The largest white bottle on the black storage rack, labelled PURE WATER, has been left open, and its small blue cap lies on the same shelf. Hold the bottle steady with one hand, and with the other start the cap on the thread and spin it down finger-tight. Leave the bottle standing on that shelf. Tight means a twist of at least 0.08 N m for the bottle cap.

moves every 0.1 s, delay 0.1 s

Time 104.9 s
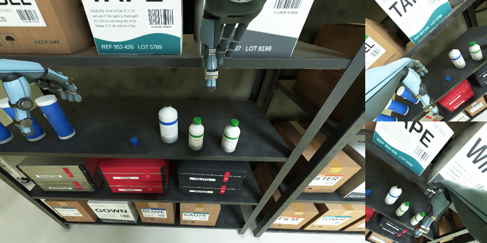C536 R513524327500600500511500599108t516523626i525655627m507655627r489656622l472656603e584490280 L427544322500600500489500401108t516477626i525345627m506345627r489344622l472344603e373540244

hold
Ri499500500m500498500
Ri497500500m499478502r500488503l500497502
Ri494500500m498444492r499453501l502470515
Ri493500500m500429471r500422477l507429508
Ri495500500m502444455r502428450l509415471
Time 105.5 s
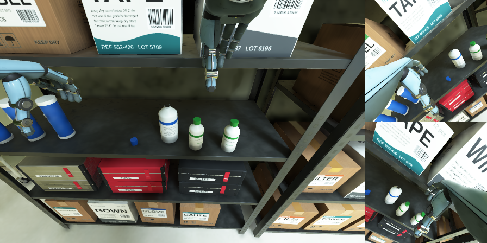C536 R513524327500600500511500599101t516523626i521655627m505626628r488635626l473645610e584490280 L427544322500600500489500401108t516477626i525345627m506345627r489344622l472344603e373540244

Rr502461454l504445448
Rr502489475l501481460
R500500500t500499500m500498495l500499482
Rt500499499m500499498r500499497l501499493
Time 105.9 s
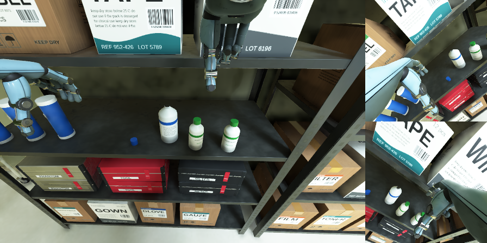C536 R513524327500600500511500599074t516523627i517655627m507570583r490564575l479561570e584490280 L427544322500600500489500401108t516477626i525345627m506345627r489344622l472344603e373540244

Rt500500499r500500498l501500496
Rt500502500i500498500l501500498
R496505500500498500500t500508501i500488500l501500499 L501501500500500499500
R489513501501496500500t500511500i500488500 L501504501501499498500
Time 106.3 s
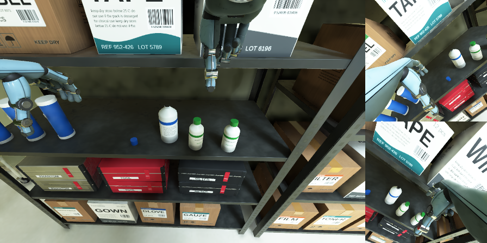C536 R513524327500600500511500599071t516524627i516655627m507569582r491563572l479561564e584490280 L426544322500600500489500401108t516477626i525345627m506345627r489344622l472344603e373540244

R481523503502493500500t500511500i500488500 L501507502501499496500
R473532505502490501500t500512500i500488500 L501509502501499495500
R469538505502488501500i500488500 L501510502501499494500
R467541506502488501500i499488500 L501512503501499493500
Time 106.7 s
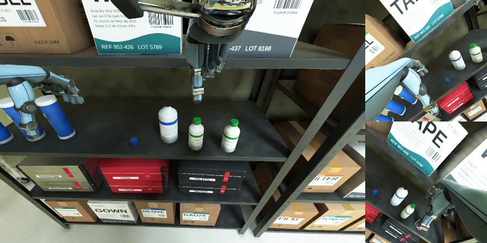C536 R505533328500600502500498600050t516536629i517638627m507569581r491563572l479561563e581494285 L427547323505600501491501400108t516477626i525345627m506345627r489344622l472344603e373544243

R465542506502487501500t500505499i499495500 L502514503501498492500
R464542506502486502500t500510500i500495500 L502516504501498492500
R465542509503487502500t500502500i501498500l501500499 L502517504502498491500
R466541513503487501500t500501500i501496500m500499496r500500497l501500497 L502518504502497490500
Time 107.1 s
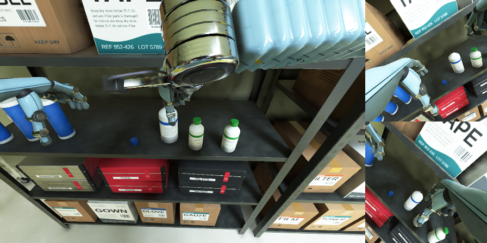C536 R490551331498600504481495598036t516545628i516627627m507569582r491563572l479561563e574504295 L428553325517599503493504400108t516477626i525345627m506345627r489344622l472344603e374553241

R467540516502487501500t500505500i500498500m500499500r499500500l501500500 L502519504502497489500
R468540520502488502500t500505500r500500501 L503519505502498489500
R469539525503489502500t499505500m500500501 L503519505502498490500
R470537528503489501500t499501500i500499500 L502518504502497490500
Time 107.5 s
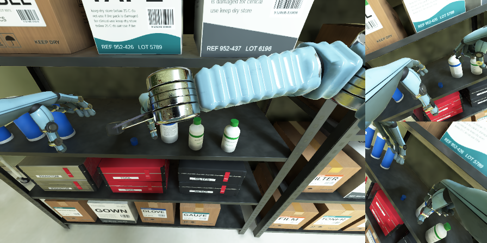C536 R475569338496600507463492592030t517550628i516624627m507569581r491563571l479561563e567517302 L430561327533594506498507400108t516477626i525345627m506345627r489344622l472344603e377565237

R471536530502489501500t499501500i500497500m500499497r500500497l500500497 L502517503502497491500
R472535532502490502500t500501500i500499500m500499499r499500500l500500499 L502516503502498492500
R472535532503490502500t500503500i500502500m500499500l501500501 L502515504502499492500
R472535532503490501500i500502500 L502513503501499493500
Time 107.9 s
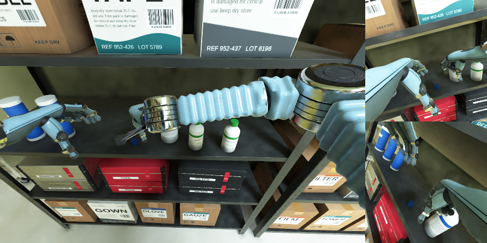C536 R461586351494599508448490585028t517551628i516622627m507569581r491563570l479561561e559530306 L431569329545589511503510401108t516477626i525345627m506345627r489344622l472344603e381576232

R473533531503490501500 L501511502501498494500
R476530529503491502500l501500500 L501509502501498495500
R481525523502493502500 L501507501501499496500
R486518518502495501500 L501506501501499497500
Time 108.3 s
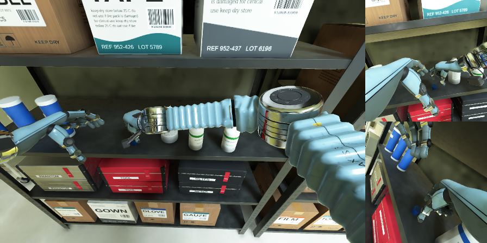C536 R449600364491599510436487576027t517553628i516624627m507569581r490563572l479561563e547541308 L432574330553584513506512401108t516477626i525345627m506345627r489344622l472344603e385583229

R492510511502497501500 L501504500500500498500
R498504505 L501501500500500499500
R501500502
R501499500500500500500
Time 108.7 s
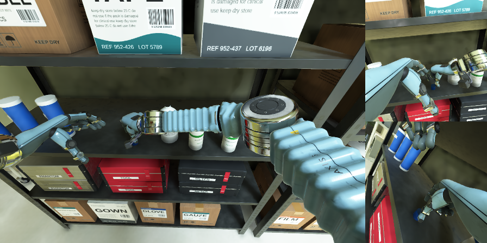C536 R445606369490599511432485572027t517553628i516624627m507569581r490563572l479561563e541544307 L433576331556582514507512401108t516477626i525345627m506345627r489344622l472344603e386585228

R500499500
hold
Ri500499500
R501504502i500498500
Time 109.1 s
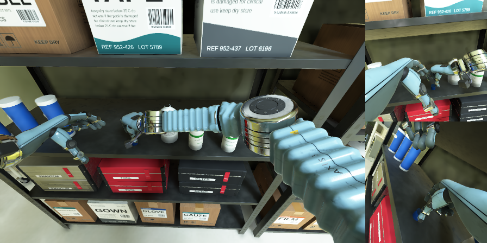C536 R445606370490599511432485572027t517553628i516624627m507569581r490563572l479561563e541544307 L433576331556582514507512401108t516477626i525345627m506345627r489344622l472344603e386585228

R502512505t499502500i500497500m501499497r500500497l501500497
R502516505t499501500i500499500m501500500r500500499l501500499
R502515504t499502500i500498500m500499498r500500498l501500498
R502513502t499500500m500500501r500500501l501500501
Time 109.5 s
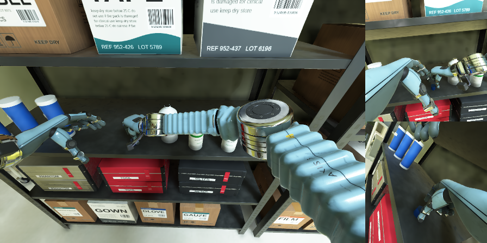C536 R445610371490599511432485572025t517554628i516621627m507569581r490563570l479561561e540547307 L433576331556582514507512401108t516477626i525345627m506345627r489344622l472344603e386585228

R501511500t499501500i500497500m500499498r500500499l501500499
R500507500t500504499i500499500m500500501r500500502l501500502
Rt499502500i500498500m500499499r500501500l501500500
Rt499503500i500501500m500499501r500501501l501500501
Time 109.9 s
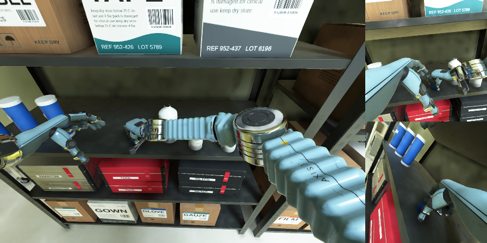C536 R445615372490599511432485572023t517555628i516619627m507569581r491563570l479561562e539550306 L433576331556582514507512401108t516477626i525345627m506345627r489344622l472344603e386585228

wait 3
Rt500504499i500495500
hold
Rt499504499i500495500
Rt499505499i500495500
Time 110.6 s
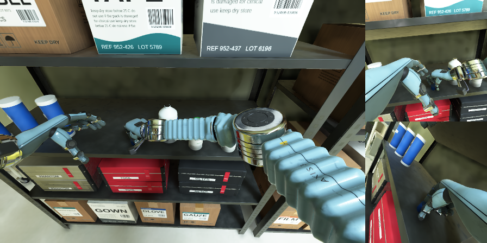C536 R445615372490599511432485572017t517559627i516616627m507569582r491563571l480561563e539550306 L433576331556582514507512401108t516477626i525345627m506345627r489344622l472344603e386585228

Rt499505499i500495500
Rt499505499i500495500
Rt499505500i500495500
Rt499501500i500498500
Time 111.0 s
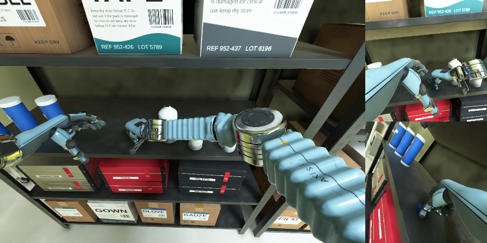C536 R445615372490599511432485572009t517565627i516611627m507569582r491563571l480561563e539550306 L433576331556582514507512401108t516477626i525345627m506345627r489344622l472344603e386585228

Rt500504499i501495499m501499497r499500498l500500498
Rt500507499i501492498m501499496r499499496l501500496
Rt500508499i501491498m500499496
Rt499508499i501490499m500499496r500500496l501500496
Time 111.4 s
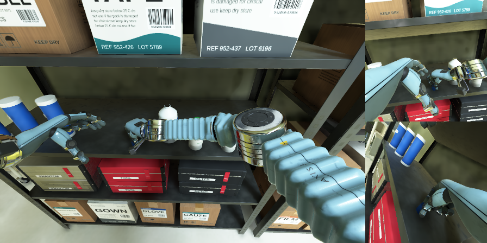C536 R445615372490599511432485572007t517566627i516609627m507569580r490563569l479561561e539550306 L433576331556582514507512401108t516477626i525345627m506345627r489344622l472344603e386585228

Rt499508499r500500496l501500497
Rm501499496r500500496l501500497
Ri502489498r500500496l500500497
R501498499
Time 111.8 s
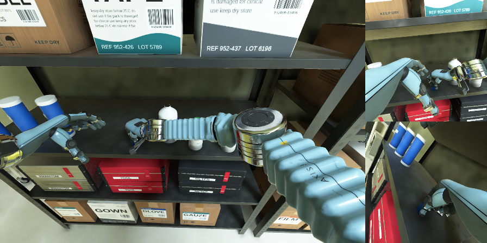C536 R445615372490599511432485572005t517568627i516610628m507569580r491562564l479561556e539550306 L433576331556582514507512401108t516477626i525345627m506345627r489344622l472344603e386585228

R501489499r500500497l500500497
R503477497500499500500r499501497l501501497
R508466491500498500500
R513459486500496500500 L502501501500500499500
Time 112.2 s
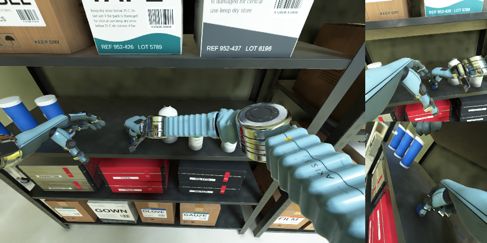C536 R446610371490599511432485571004t517568627i516610628m507568580r491562560l479562553e541547307 L433576331556582514507512401108t516477626i525345627m506345627r489344622l472344603e386585228

R517455482500495500500r500502499l500500499 L509506507501498494500
R519452481499494500500 L517512515502495488500
R519451481499494500500 L524518523504493482500
R518452481499494500500r499501499e522448489 L530522529505492477500
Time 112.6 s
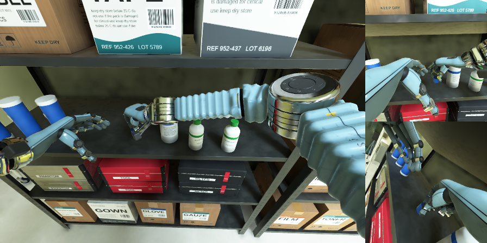C536 R452591364489599511427484567004t517568627i516610628m507568580r491564559l478562551e553531307 L437578334563576517512512401108t516477626i525345627m506345627r489344622l472344603e390591230

R517456481499494499500e518452487 L535525532505491474500
R515460483499495499500e515457485 L537527533505490474500
R512470487499496500500e510467487 L538527534505490473500
R508479492e506478490 L538527533505490473500
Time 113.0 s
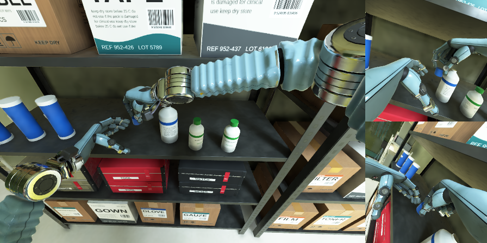C536 R460572357488599510422485561004t517568627i516610628m507568580r490564558l478562551e562512302 L452588349583547531529512405108t516477626i525345627m506345627r489344622l472344603e414611234

R504490496500499500500e502489495 L536526532504491475500e560518508
R501497498e500496498 L533524529504491478500e543508508
Re499499500 L526519522503493483500
L519513514502495488500
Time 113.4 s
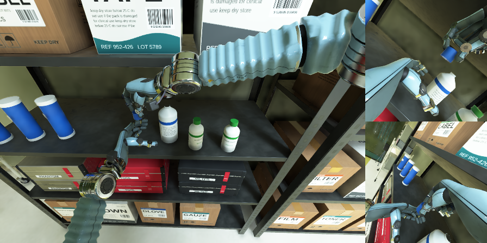C536 R462566354488599510421485559004t517568627i516610628m507568580r490564558l478562551e564505299 L468597363589511545545504411108t516477626i525345627m506345627r489344622l472344603e439619238

L510507507501497493500
L503502502
hold
hold
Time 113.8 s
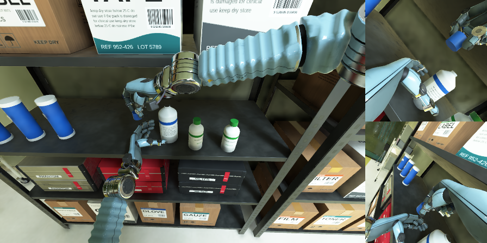C536 R462566354488599509421485559004t517568627i516610628m507568580r490564558l478562551e563505299 L473600367587499549549500413108t516477626i525345627m506345627r489344622l472344603e447620240

hold
L501500501t500499500i500501500m500501500r500501500l500501500
L507500507t500498500r500503500l500502501
L514500513t500493502i500506502m500503501l500501501
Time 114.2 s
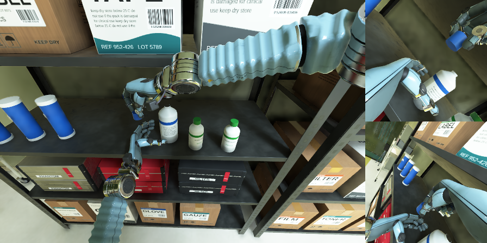C536 R462566354488599509421485559004t517568627i516610628m507568580r490564558l478562551e564505299 L473600368587500549549500413108t516476626i525345627m506345627r489345622l472346604e448620240

L520500518t500497501i500502501m500501501
L522500520t500493501i500505501m500503500e516497520
L520500518t500502500i500500499m500500499e511497519
L516500515t500503499i500498499m500500499e507497516
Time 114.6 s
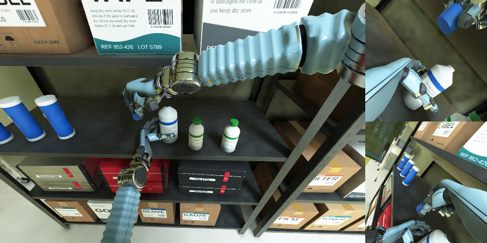C536 R462566354488599509421485559004t517568627i516610628m507568580r490564558l478562551e564505299 L481600375587499549549500413106t516471628i525349629m506347628r489347622l472346604e454619247

L512499512e506497512
L509499508e505498509
L505500504e503499504
Le501500501
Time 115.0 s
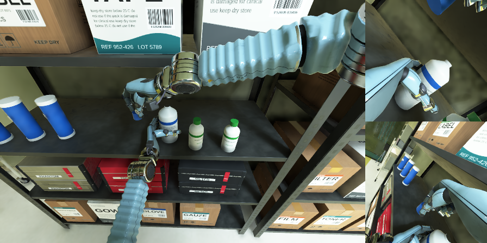C536 R462566354488599509421485559004t517568627i516610628m507568580r490564558l478562551e564505299 L487600381587500549549500413108t516474627i525348628m506347627r489347622l472346605e456618253

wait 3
Lt500496499i500504499m500505500r500505500l500503502
hold
Lt500497501i500505500m500505500r500505500l500506501
Lt500497502i500506500m500505500r500505500
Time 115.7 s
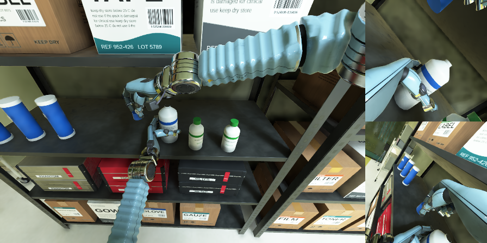C536 R462566354488599509421485559004t517568627i516610628m507568580r490564558l478562551e564505299 L487600381587500549549500413102t516470626i525351627m506351627r489351622l472349607e457618253

Lt500495500i500506500m500505500r500505500l500504499
Lt500494499i500505500m500506500r500505500l500504499
Lt500497499i500506500m500506500r500505500l500504499
Lt500497498i500506500m500506500r500505500l500504500
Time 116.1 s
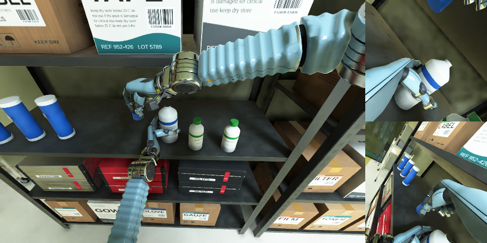C536 R462566354488599509421485559004t517568627i516610628m507568580r490564558l478562551e564505299 L487600381587500549549500413092t516467629i525358627m506358627r489357622l473356607e457618253

Lt500496499i500500501m500500501r500500501l500505500
Lt500502500i500501501m500500501r500501500l500506500
Lt500497501i500505501m500503500r500501500l499500500
Lt500491502i500510501m500505500l500501501
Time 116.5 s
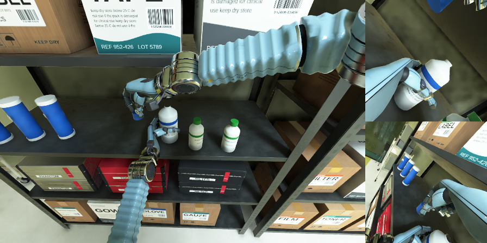C536 R462566354488599509421485559004t517568627i516610628m507568580r490564558l478562551e564505299 L487600381587500549549500413088t516465627i525360628m506360628r489359623l472361606e457618253

Lt500487502i499510501m500506500r500503500l500502501
Ll501502501
Lt500490501i499510500m500505500
Lr500503501
hold
R499500500 L499499499i500509501
R493500500 L497495496
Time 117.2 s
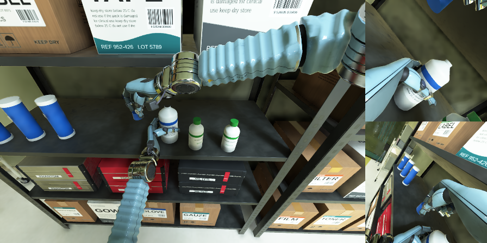C536 R462566354488599509421485559004t517568627i516610628m507568580r490564558l478562551e564505299 L487600381587500549549500413081t516462628i524365628m506364627r489362623l473361607e457618253

R488500499500501500500 L494490491e492501494
R495500499500503500500 L488490480
R507500499500503500500 L484493470
R518499499 L481496465
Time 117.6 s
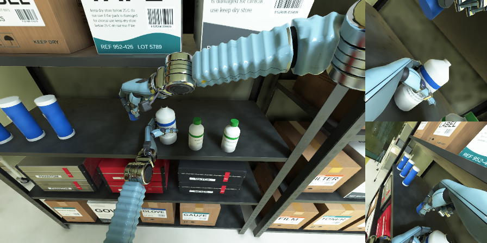C536 R459566354488599509421485560004t517568627i516610628m507568580r490564558l478562551e562506300 L485599378587500549549500413081t515462628i525364628m506363627r488362623l473361607e454619249

R523500499 L481496464
R520500500 L482497466
R513500499 L484497470
R507500499 L488497477
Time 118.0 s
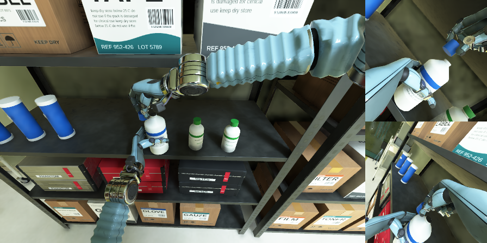C536 R467566354488599509423485562004t517568627i516610628m507568580r490564558l478562551e568506298 L476599361587500549549499413081t515462628i525364628m506363627r488362623l473361607e446620234

L491497484
L496497492t502491501r500502500l499501500
hold
hold
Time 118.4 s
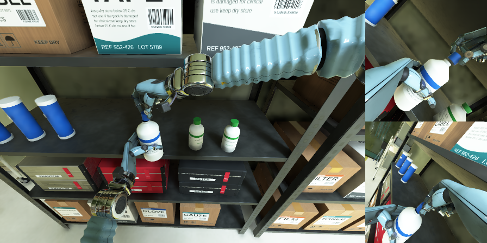C536 R469567354488599509423485561004t517568627i516610628m507568580r490564558l478562551e570506298 L472598354587500549549499413081t515462628i525364628m506363627r488362623l473361607e442619227

hold
hold
L500498499500500501500
Rt498507499
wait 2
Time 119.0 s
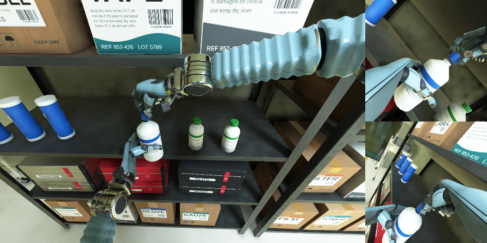C536 R469567354488599509423485561004t517568627i516610628m507568580r490564558l478562551e570506298 L472598354587500549549500413081t516462628i524364628m506363627r488362623l472362606e442619227

hold
R498498498501501497500t498507498i502487497m501499496
R495498497501501495500
R495500497
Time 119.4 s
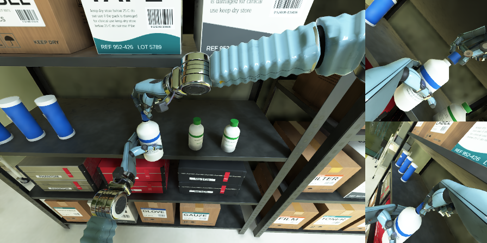C536 R468567354490599510423486562005t517568627i517609627m507568580r490564558l478562551e569505297 L472598354587500549549500413081t516462628i524364628m506363627r488362623l472362606e442619227

R499502499
R502502500
R501502499500501500500
R500502498500511499500
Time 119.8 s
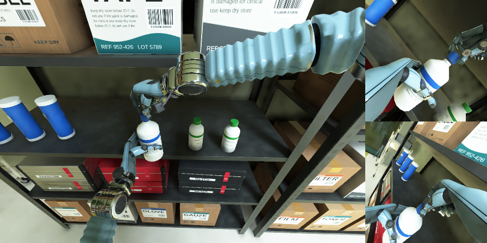C536 R468567354493599510423488562005t517567627i517608627m507568579r490564558l478562551e567505298 L472598354587500549549500413081t516462628i524364628m506363627r488362623l472362606e442619227

R500501498501522499500
R500500499502530500500
R499500499502535501500
R499500499502538501500
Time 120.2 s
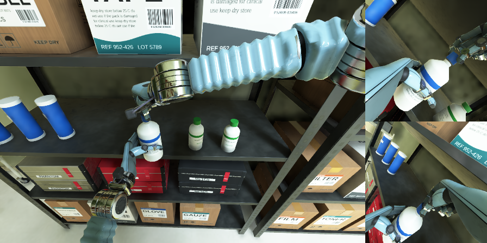C536 R468568354497599512443488581005t517567627i517608627m507568579r490564558l478562551e563507300 L472599354587500549549500413081t515462628i524364628m506363627r488362623l472361606e442619227

R499500499502539500500
R500500499502539500500
R500500498502537499500
R500500498502533499500
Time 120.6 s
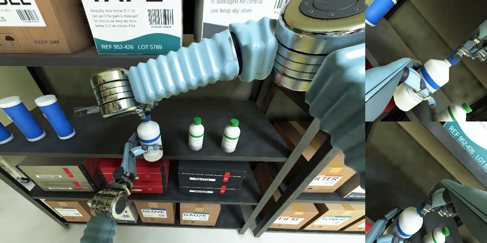C536 R468568354504599515504485599005t517567626i517608627m507568579r490564558l478562551e541507302 L472598354587500549549500413081t515462628i524364628m506363627r488362623l472361606e442619227

R500500498502527499500
R500500498501516499500
hold
R502500499501501500500
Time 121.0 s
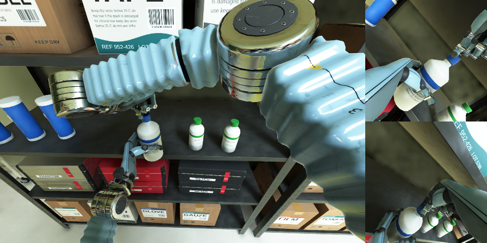C536 R468568354510599514534483592005t517567626i517608627m507568579r490564558l478562551e523510300 L472598354587500549549500413081t515462628i525365628m506363627r488362623l472361606e442619227

L500498500t503491502
hold
hold
Rt500507499i501492499m500499497
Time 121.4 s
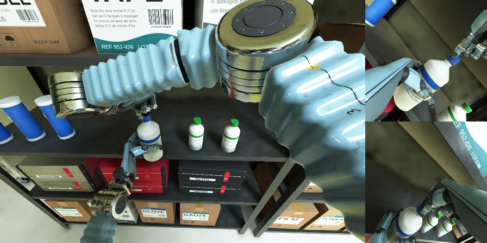C536 R468568354510598515535483592005t517567626i517608627m507568579r490564558l478562551e522510299 L472598354587500549549501413080t515461628i525365628m506364627r488362623l472361606e442619227

R501499498500499500500t500502500i500497500m500500499
R500500497500498500500t500499500i500501500m500499500
R500500497500495500500t500497500i500503499m500499500
R501500498499486500500t499495501i500504500
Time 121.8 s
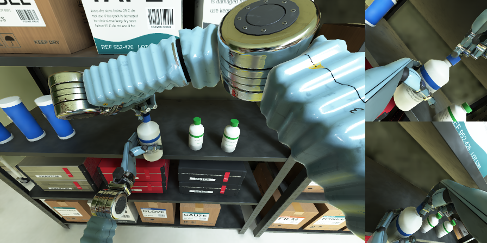C536 R468568354510598515534483593006t517566627i517610628m507568579r490564558l478562551e523510300 L471598354587500549549501413080t515461628i525365628m506364627r488362623l472361606e441619227

R502500499499477500500t499494501i500507500m500500501r500501504l501498504
R502499500499471500500t499497500m500501501r500499505l502498505
R502498500498466500500i500503500r500499509l501499507
R502499499498463500500r500500505l501500504
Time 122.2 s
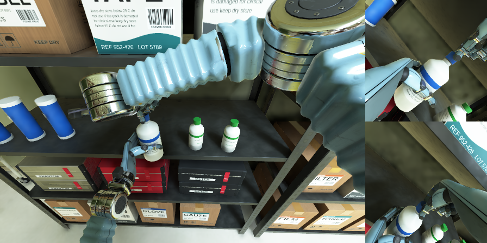C536 R468568354505599516497485599015t517561627i517618627m506568581r490564562l479560556e537507301 L471598354587500549549500413080t516461629i525365628m506364627r488363623l472362606e441619227

R502499499498462500500r500501504
R502499500498462501500m501500501r500500503l501500502
R501499500498463501500i499499500r500500503
R501499500498467500500l501500502e525496492
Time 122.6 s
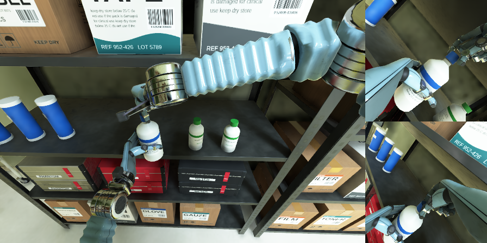C536 R468568353497599513444488582015t517562627i517618627m507568581r490564568l479560560e561508301 L471598354587500549549500413080t516461629i525365628m506364627r488363623l472362606e441619227

R501498500499473501500r500500502l501501502e509487492
R500496501500485502500
Rr500499502
L501498499
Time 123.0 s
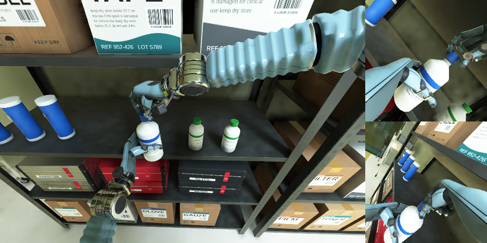C536 R468568353493599510421489560015t517562627i516617627m507568581r491564570l479561562e567504298 L471598354587500549549500413080t516461629i525365628m506364627r488363623l472362606e442619227

hold
Rt499505499i501495500
hold
R500499500t499505499i500495500
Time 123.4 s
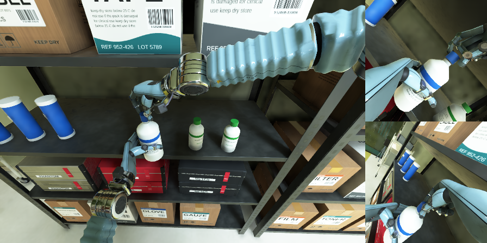C536 R468568354493599510421488560011t518564627i516614627m507569581r491563572l479561563e567504297 L472598354587500549549500413080t516461629i525365628m506364627r488363623l472362606e442619227

R499499500t499504502i500501500m499500500
R499499499500501500500t500505500m499500500
R500499499500503500500t499503501i500497500
R500500499501505500500t499502498i501491499m501500497r500500497l501500498
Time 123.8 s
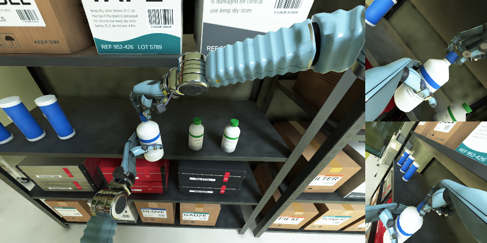C536 R468568354493599510422488561006t518569628i516614627m506569581r491563572l479561563e567504298 L472598354587500549549500413080t516461629i525365628m506364627r488363623l472362606e442619227

R500500499501513500500t499505498i501487498m501499496r500499496l501500496 L500498499
R500500499501522500500t499507497m501499496r500500496
R499500499501530500500t499510498i501489499m501499496r500500496l501500497
R499499499502534500500m500499496r500500496l501500497
